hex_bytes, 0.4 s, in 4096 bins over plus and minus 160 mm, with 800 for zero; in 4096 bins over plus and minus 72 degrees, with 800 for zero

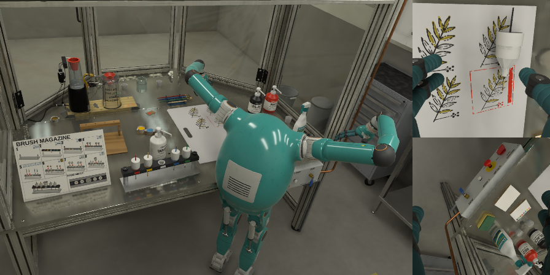R 851 990 1418, -33 91 25, -87 -39 29, 126, tips 0 -75 146, 12 74 147, -12 74 147. L 103 1149 2156, 22 94 26, 91 -29 30, 86, tips 0 52 146, 12 -51 147, -12 -51 147. Base. Camera 1334, 6 58 81, 99 -11 0

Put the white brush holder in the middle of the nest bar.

80080080080080080000080080080080080080080080080080080080080080080051D80080080080080080080080080087E7B8800
